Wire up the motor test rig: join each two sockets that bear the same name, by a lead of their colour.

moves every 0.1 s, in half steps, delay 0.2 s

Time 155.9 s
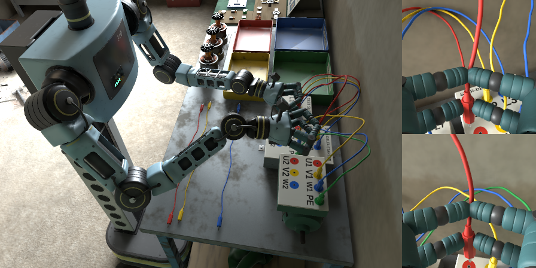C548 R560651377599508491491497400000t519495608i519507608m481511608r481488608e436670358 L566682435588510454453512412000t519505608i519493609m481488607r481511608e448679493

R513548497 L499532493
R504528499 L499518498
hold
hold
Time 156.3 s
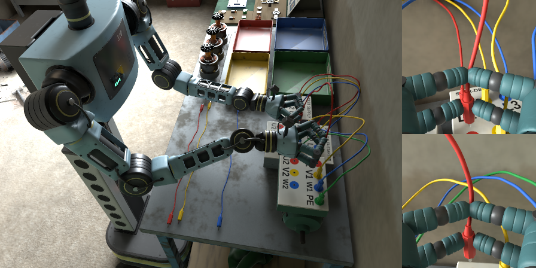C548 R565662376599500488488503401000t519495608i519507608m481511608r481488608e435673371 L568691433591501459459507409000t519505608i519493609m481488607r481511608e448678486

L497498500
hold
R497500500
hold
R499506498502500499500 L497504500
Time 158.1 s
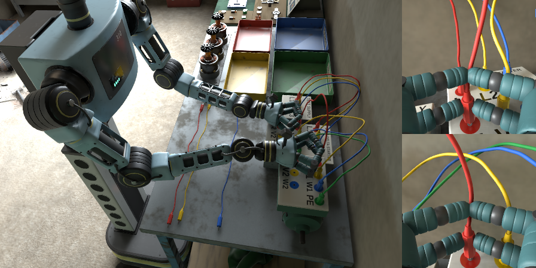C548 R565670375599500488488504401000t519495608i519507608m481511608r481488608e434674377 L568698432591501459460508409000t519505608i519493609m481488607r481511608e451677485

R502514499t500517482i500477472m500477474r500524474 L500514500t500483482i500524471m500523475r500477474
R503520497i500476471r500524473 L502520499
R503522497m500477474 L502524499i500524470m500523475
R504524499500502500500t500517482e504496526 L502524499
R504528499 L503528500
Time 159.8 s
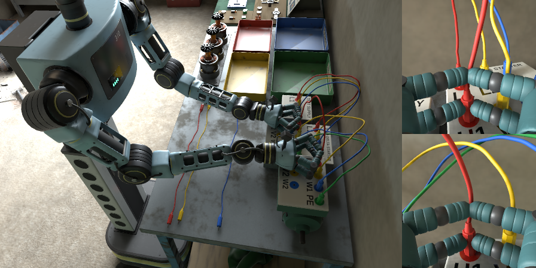C548 R565673375599500487487504401000t519494608i519506608m481510606r481490607e435674379 L568700432591501459460508409000t519506607i519494608m481489607r481509607e452677485

Rt500496501i500506501m500508504r500495502 Lt500505501i500494501
Rm500508504r500499500 Lt500501500m500499500r500502500
R498496494 L496498498
R488492495m500507505 L487496503t500499500r500499500
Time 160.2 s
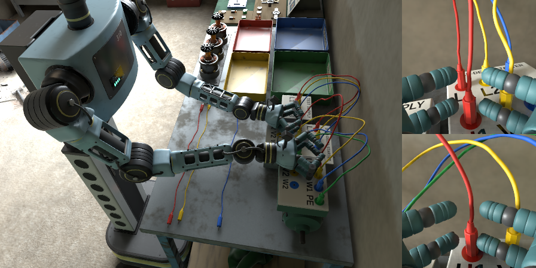C548 R566674376599500487487504401020t519481609i519518609m481516607r481481609e435674380 L569701432591501460460508409021t519519609i519481609m481481609r481519609e452677485

R475488495499498498500 L475490508501500502500
R453476498497496500500m500506504 L463482516505502503500
R437468504494496502500m500502502 L453474522510506505500
R427468508491494508500m500497499 L451474529521510511500
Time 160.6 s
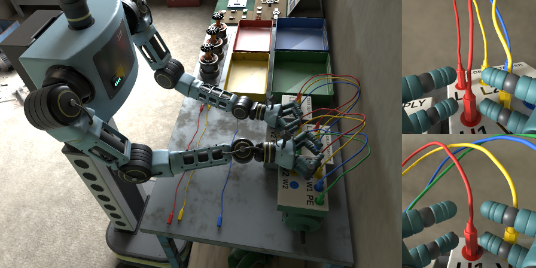C548 R564673376599500486486504401020t519482609i519518609m481520610r481482609e433674379 L568700433591501459459508409021t519518609i519481609m481482609r481519609e450678486

R427476508488494511500m500496498 L451478532529514517500
R430486505485496513500m500496498 L455486534534518521500
R432496498482498516500 L457492533535518522500
R431502494482498519500 L458498534537520524500
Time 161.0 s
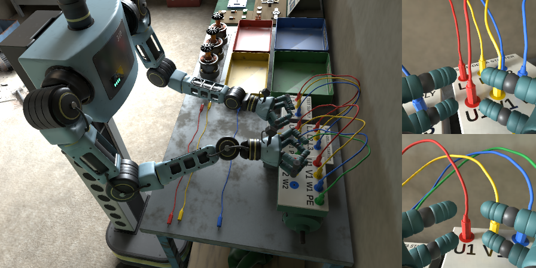C548 R553668376599503489489499401020t519482609i519518609m481521611r481482609e424677367 L560697437589512456454514412020t519518609i519481609m481482609r481518609e442680494

R431508491480498520500m500499499e457492439 L458500534537520524500e525472595
R430516490480498523500e457488439 L458504537535522525500e533464596
R432520486479496524500e460484439 L458508537535522525500e538458589
R433526484480494526500e460480439 L461510537535524525500e539454581
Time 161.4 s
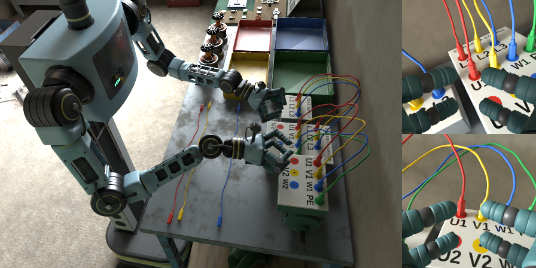C548 R542668375599512489491487401020t519482609i519518609m481518610r481482609e416677357 L552696443581533451442525422020t519518609i519481609m481482609r481518609e442678509

R433530481480492528500e463474437 L462512539535526525500e541452571
R435536480479488531500e466466431 L463516540534526524500e538452562
R436538479479486534500e471458427 L465516539534528524500
R440542480481480536500e477450425 L466520537533528522500
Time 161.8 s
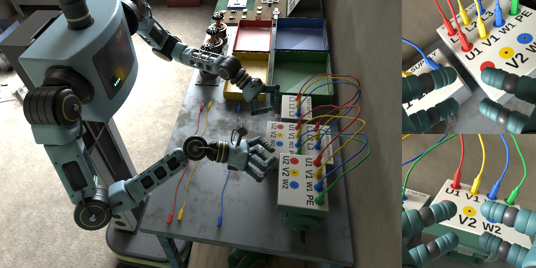C548 R530673373596525490497474403020t519482609i519518609m481518609r481482609e409674346 L545698449567555450429530437020t519518609i519481609m481482609r481518609e447671524

R443542481482478537500e482444425 L468518536531528521500
R446542481483474539500 L469520535530526519500
R450542483485472537500 L471518531527524519500
R456542483485472537500 L474518528526522517500
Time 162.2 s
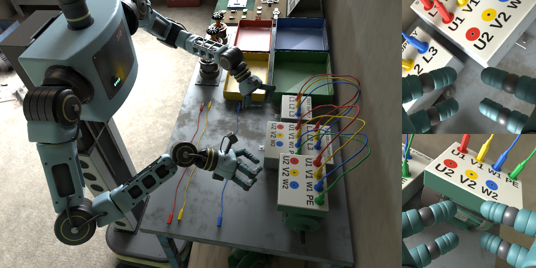C548 R520680369590542496513464408020t519482609i519518609m481518609r481482609e405666334 L538702455551572453416531455020t519518609i519481609m481482609r481518609e453663532

R460540485486470536500 L474518525524522516500
R463538485486470536500 L474518522523520514500
R464536486486468536500 L476516521522520513500
R465536488486468536500 L476516521522518513500
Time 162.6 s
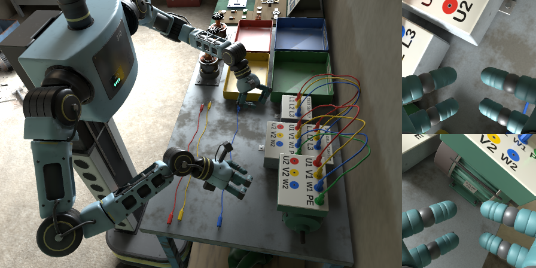C548 R511689366578563506538460417020t519482609i519518609m481518609r481482609e404654321 L533706461535585460407527474020t519518609i519481609m481482609r481518609e457658535

R467536489488468535500 L477516520522518513500
R471536491486468533500 L477516520521516511500
R472536492486468533500 L479516518521516511500
R473536494485468534500 L478516517521516511500
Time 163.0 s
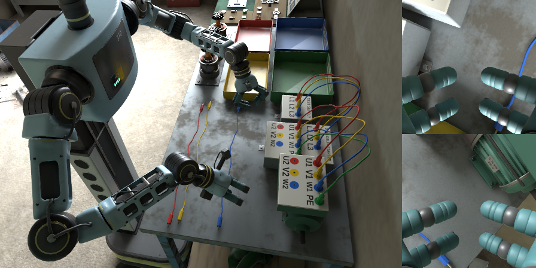C548 R506695364563576512558463428020t519482609i519518609m481518609r481482609e406649318 L529709464526591467403522486020t519518609i519481609m481482609r481518609e459657535

R473536494485468534500 L478514517521516511500
R475536495484468533500 L478514514519516510500
R478534496484468533500 L478514514519516510500
R476536497484470533500 L478514514519516510500
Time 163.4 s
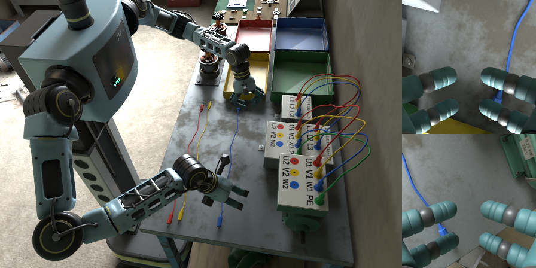C548 R501702363544588515577471444020t519482609i519518609m481518609r481482609e410647318 L525712467517596476401517498020t519518609i519481609m481482609r481518609e461656534

R477536498482470534500 L478514514521514511500
R479538500481472533500 L478514514521514511500
R480538502481472533500 L476514513521514511500
R480536502481474530500 L478514511519514510500
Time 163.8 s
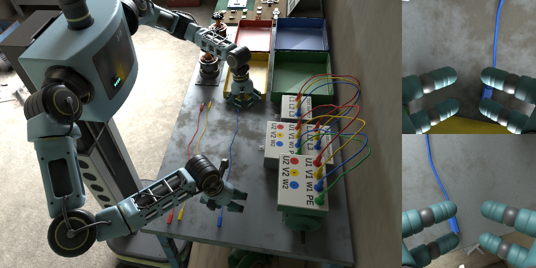C548 R497709362524596512591482462020t519482609i519518609m481518609r481482609e417649320 L521715470509599486401510509020t519518609i519481609m481482609r481518609e463656532

R482534500481478527500 L479512510516512510500
R483532502487484519500 L479512510512508508500
R486528502 L481508509
R489518502
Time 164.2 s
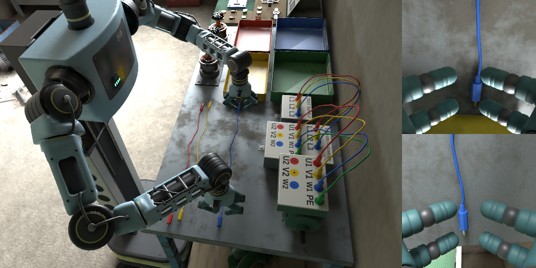C548 R493716362503600502598498479020t519482609i519518609m481518609r481482609e425653325 L517718472501600498402501519020t519518609i519481609m481482609r481518609e465657530

L493502504
hold
hold
hold
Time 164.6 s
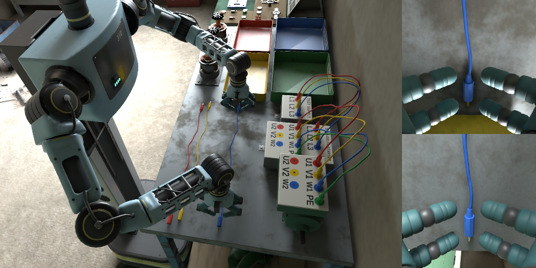C548 R492719362500600500598500482020t519482609i519518609m481518609r481482609e425653326 L515719473500600500402500520020t519518609i519481609m481482609r481518609e465657530

R500514500500504500500 L500514500499502498500
R500526497499506498500 L500528500
R500534497 L500536500
R500534500 L497534500500502500500
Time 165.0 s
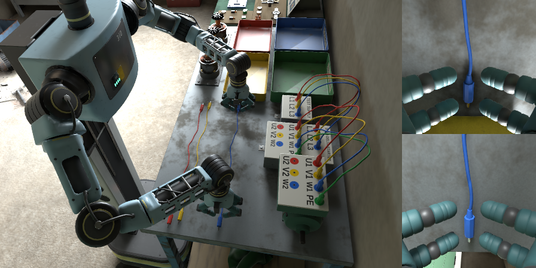C548 R492720362500600500598500481020t519482609i519518609m481518609r481482609e425653326 L515720473500600500402500520020t519518609i519481609m481482609r481518609e465657530

R498528501 L497528500
R498524501 L497522500
R497514500 L498514501
hold
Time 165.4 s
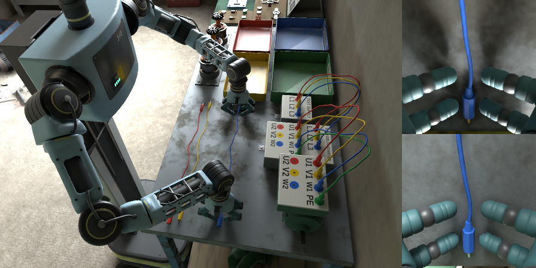C548 R492726362500600500598500479020t519482609i519518609m481518609r481482609e425655327 L515726473500600500402500521020t519518609i519481609m481482609r481518609e464658529

hold
Rt500505500i500495500m500495500r500505500 Lt500495500i500505500m500505500r500495500
hold
Rt500505500m500495500r500505500 Lt500495500m500505500
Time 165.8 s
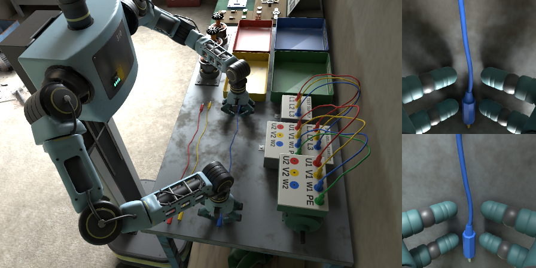C548 R492727362500600500598500479019t519482609i519518609m481518609r481482609e425656328 L515727473500600500402500521020t519518609i519482609m481482609r481518609e464659528

Rt500505500i500495500m500495500r500505500 Lt500495500i500505500m500505500r500495500
Rt500505500i500495500m500500501r500500501 Lt500495500i500505500m500502500r500495500
Rt500505500m500501500r500499500 Lt500495500m500499500r500501500
Rt500505500i500495500r500499500 Lt500495500i500505500m500499500
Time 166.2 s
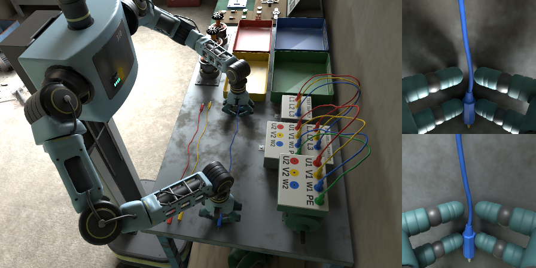C548 R492727361500600500598499479005t519490609i519511609m481513609r481487609e425656328 L515727473500600500402500521005t519510609i519488609m481487609r481513609e464659528

Rt500505500i500495500 Lt500495500i500505500
Rt500505500 Lt500495500
Rt500503500i500499500 Lt500495500i500505500
Rt500502498i500496497m500496498r500504498 Lt500498499i500503498m500503499r500497499
